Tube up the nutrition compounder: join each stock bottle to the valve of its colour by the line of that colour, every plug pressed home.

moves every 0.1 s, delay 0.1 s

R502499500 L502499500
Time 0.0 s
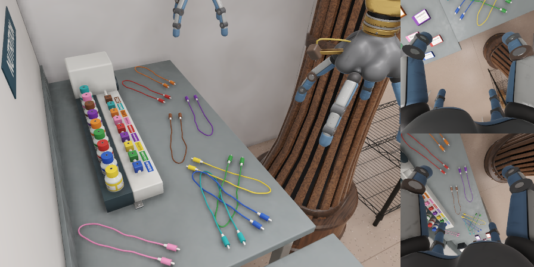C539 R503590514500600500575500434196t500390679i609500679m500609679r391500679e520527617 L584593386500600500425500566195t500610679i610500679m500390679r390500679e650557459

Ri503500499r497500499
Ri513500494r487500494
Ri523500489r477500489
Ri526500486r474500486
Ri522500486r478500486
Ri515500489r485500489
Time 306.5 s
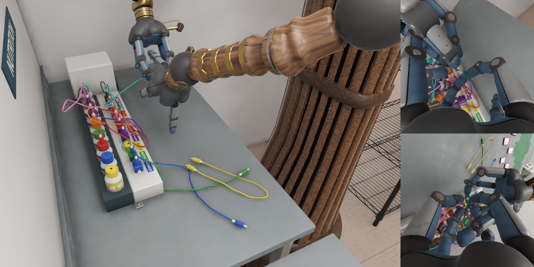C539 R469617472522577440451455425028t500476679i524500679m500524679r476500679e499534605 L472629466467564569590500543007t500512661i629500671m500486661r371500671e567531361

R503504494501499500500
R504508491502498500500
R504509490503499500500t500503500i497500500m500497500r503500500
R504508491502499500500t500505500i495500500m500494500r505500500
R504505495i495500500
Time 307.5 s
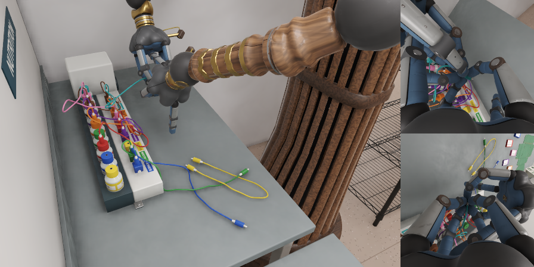C539 R471622468524578443453457423009t500485679i515500679m500514680r484500679e496536599 L472629466467564569590500543007t500512661i628500672m500486661r371500671e567531361

Rt500505500i494500500m500494500r506500500
Rt500502500i493500499m500499499r507500499
Rt500505497i492500496m500493496r507500496
Rt500513492i481500488m500481488r519500488
Rt500520488i471500480m500471481r528500480
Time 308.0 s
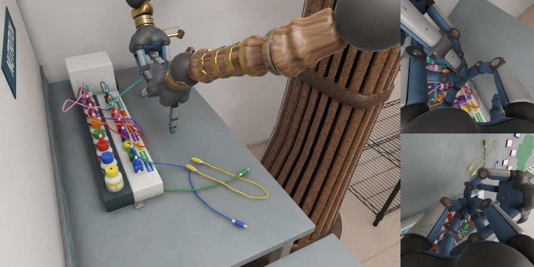C539 R471622468524578443453458423003t500489679i511500680m500511680r489500680e496536599 L472629466467564569590500543007t500512661i628500672m500486661r371500671e567531361

Rt500522487i469500478m500468478r531500478
hold
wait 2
Rt500520486 Lt500488490i502500499m498520484
Lt500496497i501500500m499508495
R502499500 Lt500501500m500501500
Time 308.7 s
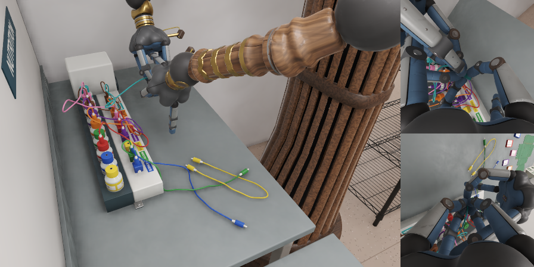C539 R471622468524578443453458423000t500491679i510500679m500511680r489500679e496536599 L472629466467564569590500543007t500513661i628500672m500486661r371500671e567531361

Lt500501500m500499500
Lt500501499i501500500m500499499
R501499499 Lt500502499i499500501m500498499
Lt500506499i500500501m499495499r497500498
Lt500507501i511500492m499493501r492500494
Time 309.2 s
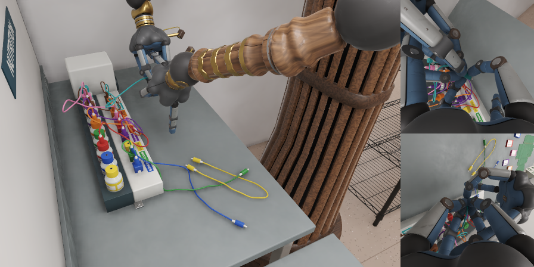C539 R471622468524578443453458423000t500490679i510500679m500510679r489499679e496536599 L472629466467564569590500543012t500515661i627500672m501484662r371500671e567531361

Li512500491m499493501r489500492
Li522500482m500497501r492500494
Lt500501501i520500484r494500495
Li520500483m500501501r495500496
Li517500485r495500496
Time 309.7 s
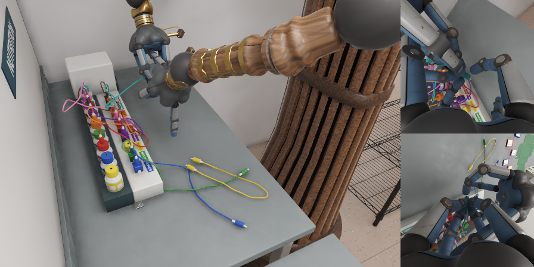C539 R471622468523579443453458422000t500490679i510500679m500510679r489499679e496536599 L473630466467565569590500543026t500522662i634500668m500477662r362500665e566531361

L501497500i517500485
L502498499i517500484r495500496
L504500495i518500483r496500496
L506502489i521500479
L512502477499500500500i522500479r496500496
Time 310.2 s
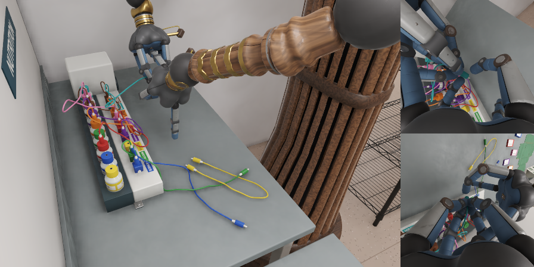C539 R471622468523579443453458422000t500490679i510500679m500510679r489499679e496536599 L473630465467565568590500543026t500523663i639500663m500478663r357500660e567531361

L518501466496500498500r497500497
L523500456493500496500
L525500452491500495500i497500503
L521499458491501496500i491500509r497500497e496464480
L516499469492501496500i491500510e494471487
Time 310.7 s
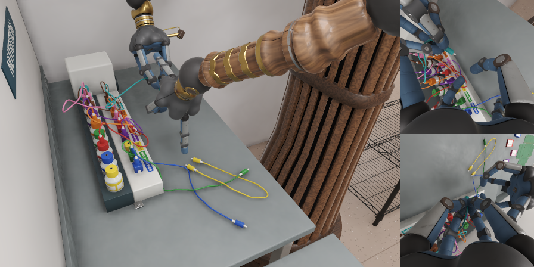C539 R471622468524578443453458423000t500490679i510500679m500510679r489499679e496536599 L482632445470573561590500543025t500523663i657500646m500478663r359500662e571520350

L509499484i495500505r497500497e496485494
Re495497498 L505499495498500499500r497500497e498496499
Lr494500494
hold
hold
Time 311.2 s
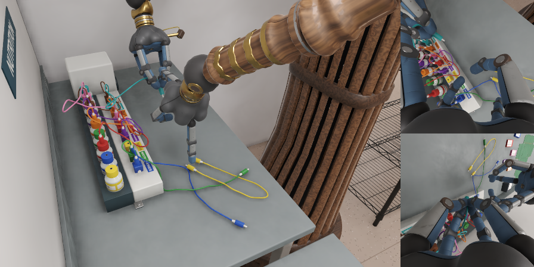C539 R471622468524578443453458423000t500490679i510500679m500510679r489499679e495535599 L486632437473579555590501543025t500523663i644500659m500478663r361500664e569511346

hold
R494498505502500501500 L505498492
R485497510504500502500 L509498485499499499500
R477496515506499504500 L511503482495496497500
R471495519507499505500 L511508483492493495500e484479500
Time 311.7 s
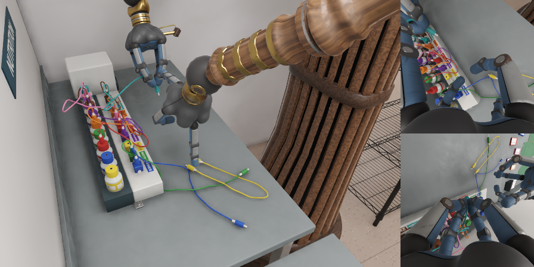C539 R466622471522581446454460421000t500490679i510500679m500510679r489499679e494534600 L488632432473580554590500544025t500523663i644500659m500478663r360500663e571510344

R467495522508499505500 L511512485490491493500e493495502
R468495522508500505500 L510518491487489491500e504518506
R471495520508500505500 L507523495485487490500e501529513
R471495520508499505500 L506525496485485489500
R466494523508499506500 L506527496484484487500
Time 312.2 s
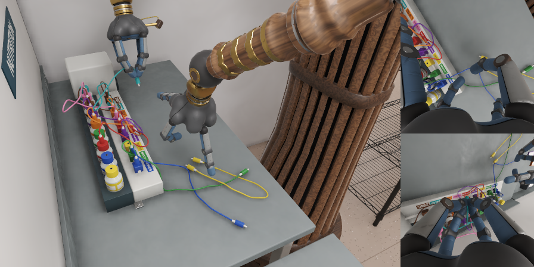C539 R448620483515590458458468415000t500490679i510500679m500510679r490499679e486524600 L493642426479593530579498561025t500523663i644500659m500478663r360500663e569512346

R454493530511499508500e478475493 L504533498482482484500
R445494535513499509500e474472488 L504534499482483484500
R441494533514499509500e473473483 L503523500488488488500
R442497527514499509500e473478476 L503511500493493494500
R445503512513499508500e472487464 L504503499497497498500
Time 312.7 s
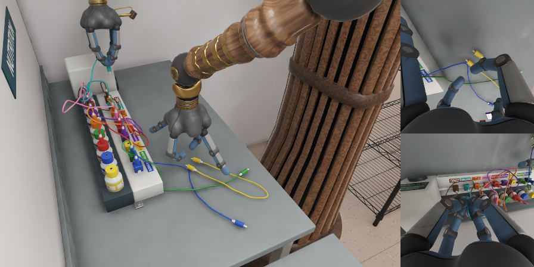C539 R419618501502598479464481409000t500490679i510500679m501510679r490500679e475511596 L495657424499600501559499581025t500523663i644500659m500478663r360500663e555522363

R451509499510499507500e474497456
R460515490507499505500e480505455
R472516489504500503500e487509462
R487513493
R497508498500500502500
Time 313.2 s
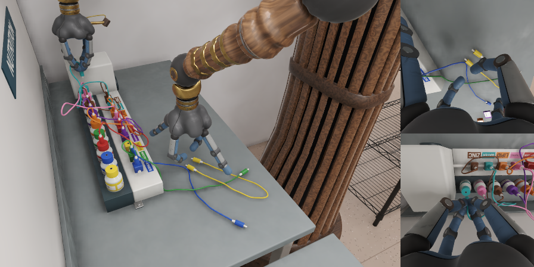C539 R396624499495600492467491406000t500490679i510500679m501510679r490500679e464509577 L495658423500600500558500582025t500523663i644500659m500478663r360500663e553522365

Rt500519488i471500480m499470480r529500480
Rt500515491i478500485m499477485r523500485
hold
R502499498
Rm499477485 L501500499
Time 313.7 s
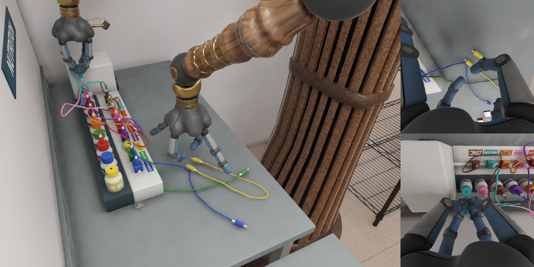C539 R396626500494599492467490406000t500490679i510500679m501510679r489500679e464510576 L495657424500600500558500582025t500523663i644500659m500478663r360500663e553522365

hold
hold
R502499500 L502500500
R502502500501500501500 L502504500502501498500
R502506499503500501500 L501510499504502497500
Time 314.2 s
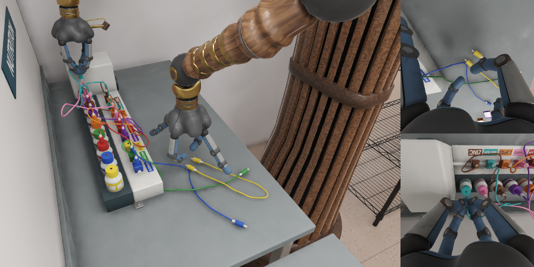C539 R396626499494599492467491406000t500490679i510500679m501510679r489500679e464511576 L495658424500600500558500581025t500523663i644500659m500478663r360500663e553522365

R502510498503500501500 L500519498507502495500
R502512497503500502500 L501525498509502494500
R502511498503500502500 L502525499508502495500
R502508499 L503522501505501497500
R502506500 L502515501
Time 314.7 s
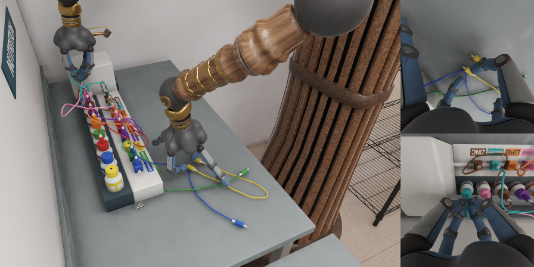C539 R396632499492600497467495406000t500490679i510500679m501510679r489500679e463513571 L495670424510599513560484578025t500523663i644500659m500478663r360500663e554530370

R502505500 L502508501500500500500t500497500i502500498m500503500
R501504500 L502503501t500495500m500505500
R501504500t500517489i475500483m499474483r526500483 L502501500t500495500m500505500
Rt500519488i472500481m499471481r528500481 L501501499t500495500m500505500
Rt500521486i469500478m499469478r531500478 L501501499t500495500m500505500
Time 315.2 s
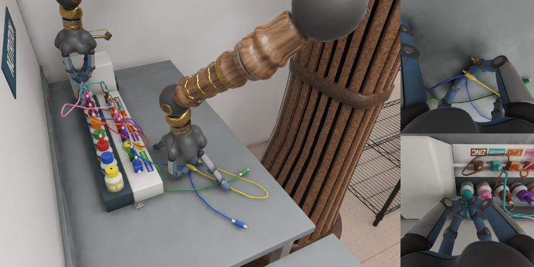C539 R396634499491600497467495406000t500490679i510500679m501510679r490500679e464515570 L496673424511599514560483578015t500518663i643500660m500483663r360500663e554533374

Lt500499500m500504500
R502503500 Lt500501500m500504501
Lt500497498m500503498r495500495
Lt500489493i500501500m500511491r497500498
Lt500482487i497500503m500520482r501500500
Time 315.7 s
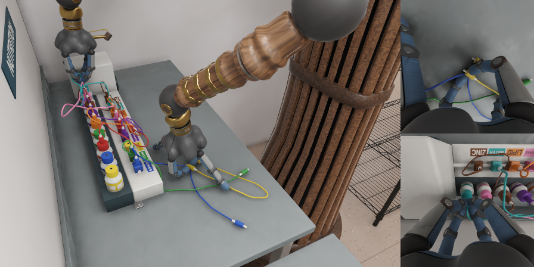C539 R396634499491600497467495406000t500490679i510500679m501510679r490500679e464515570 L496673424511599513560483578011t500516663i643500660m500486663r360500663e554533374

Lt500480483i493500506m500527474r504500503
L501500500i491500507r508500506
Lt500483485i491500506r508500506
Li493500505r508500506
Li492500505r508500505
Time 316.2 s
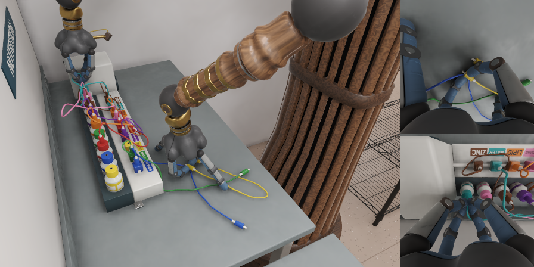C539 R396634499491600497467495406000t500490679i510500679m501510679r490500679e464515570 L496673424510599514560483578007t500512661i636500666m500486662r365500666e554533374

Li492500505r508500505
Lr508500505
Li492500505m499528474r508500505
hold
Li492500505
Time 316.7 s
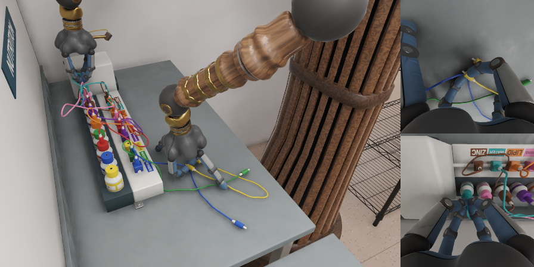C539 R396634499491600497467495406000t500490679i510500679m501510679r490500679e464515570 L496673424511599514560483578007t500512661i634500667m501486663r367501668e554533374

Lt500483486r508499505
hold
Li492499505
R501503500
R501505500
R502508500e498503491
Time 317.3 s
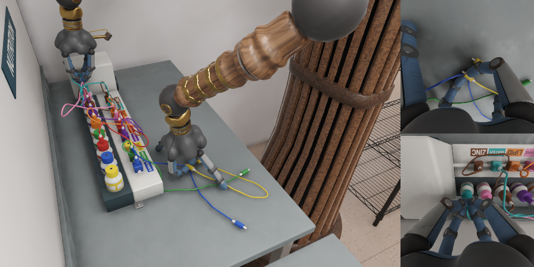C539 R396634499491600497467495406000t500490679i510500679m501510679r490500679e464515570 L496673424510599514560483578007t500512661i633500667m501486663r367500668e554533374

R502509500 Li492500505r508500505
R502508500
R502510500
Lr508500505
Li492500505
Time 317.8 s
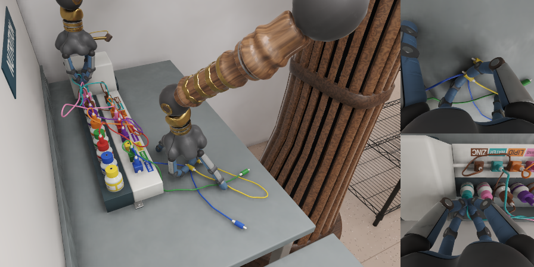C539 R396635499491600497467494406000t500490679i510500679m501509679r490500679e463515569 L496673424510599514560483578007t500512661i633500668m501486663r368500668e554533374

R502510499 Lr508500505
hold
hold
R502509499 L501496499
R502507499t500520487i470500479r530500479 L500488499
R502505499t500513491i480500485m499480485r521500485 L499476498i492500505r508500505
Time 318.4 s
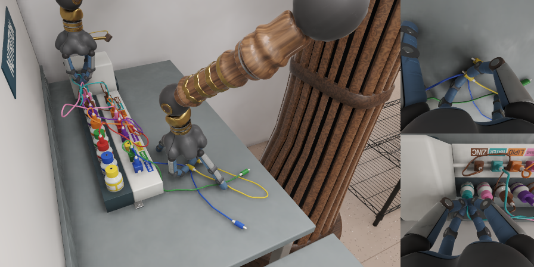C539 R396635499491600497467494406000t500490679i510500679m501509679r490500679e463515569 L496672424511599514560483578007t500512661i630500670m501486663r371500670e554533374

R503503500t500498497i499500495m499499495r502500495 L499465497i492500504r506500503e502481481
R503501500t500486500i512500499m499513499r488501499 L499457496m499529473
R503497500t500486501i514500501m499515501r486501501 L501455495500497499500i495500502
R504487500t500486502i516500503m499516502r485501502 L504458491498488496500i495500502r503500501
R506478499t500496500i507500501m499512502r493500501 L508465486496479493500t500483485
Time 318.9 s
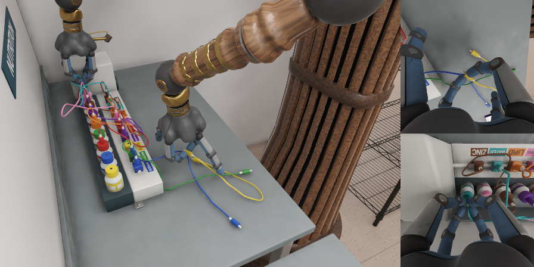C539 R396636499492600497467495406018t500479678i518500677m501517677r482500677e463515570 L495654422510599513559483579006t500512661i619500676m501486663r380500676e555522363

R514473493498500499500i502500500m499508501r499500500 L513473481495469490500r503500501
R523473486496500498500t500502500i499500500e498490509 L516480477495460487500r502500501
R537480475494501496500m500500501e501496508 L517484473496455485500
R549488466492501495500m500496500r501500500e505506507 L518485471498454484500
R558494459491501494500m500495500e508514504 L519485471501454483500
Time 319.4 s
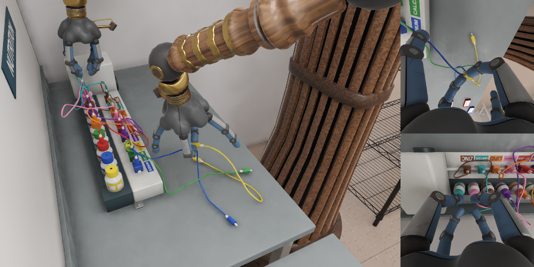C539 R405624493494600492466491406034t500476679i524500679m500529679r476500678e464509577 L501640412521597515497485599006t500512661i615500677m503486663r384500677e561515353

R560495458490501494500e510518502 L520486471504453484500
R561496457489501494500e510520500 L520485472507453485500
R562497457489501493500e511522498 L521486472509454486500
R561497458490501493500e511524496 L521486472511455488500t500482485
R558497459490501494500e512525494 L520486473512456491500m497528474
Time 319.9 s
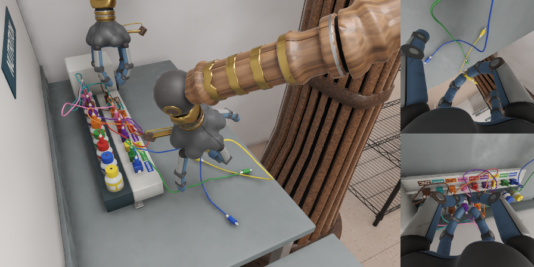C539 R437621470504597474463478410029t500476679i524500679m500524679r476500679e470518581 L511631397523586545418491557005t500512661i615500677m503487662r384500677e584518342

R555498462490501494500e512525493 L519488475513459494500e566512490
R551498465491501495500e512523492 L518489478513462496500e566511496
R550498465491501495500e513525490 L517491482513465498500
R555498462490501494500e516528488 L513496489512468499500
R559498460489501494500e518530486 L507502498509474500500
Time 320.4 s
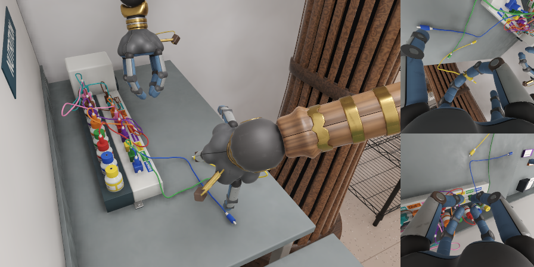C539 R467620448513590458458467416028t500476679i524500679m500524679r476500679e477531578 L520624385486571569401497483005t500512661i615500677m503487662r384500677e622524337

R560497459489501494500 L500509508505485500500
R556499458490501494500 L496512513502493500500
R551502455491500495500 L495510512
R545506453494500497500 L497506507
R538509451496501498500
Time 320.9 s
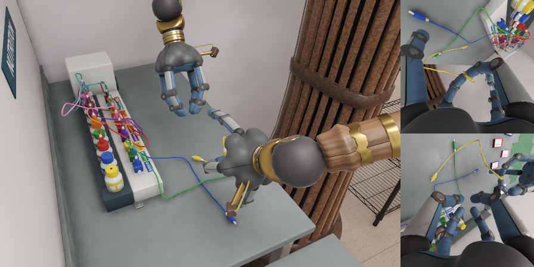C539 R498619424521579443453457423028t500476679i524500679m500524679r476500679e488548568 L519628387467564569410500457005t500512662i615500677m503487662r384500677e634531343

R531508452
R524502457e507513457
R518494466 L501499502
R511488476
R506488485i501503501
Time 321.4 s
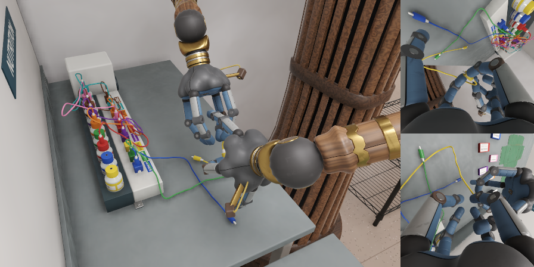C539 R514621399523577440451456424028t500476679i523497678m500524679r476500679e494558545 L519629387467565569410500457005t500512662i615500677m502487662r384500677e633532343

R504492493i501504501
R503495498
R501497500499500500500i503504502
Ri505504502 L500500502500500500500
L500500502
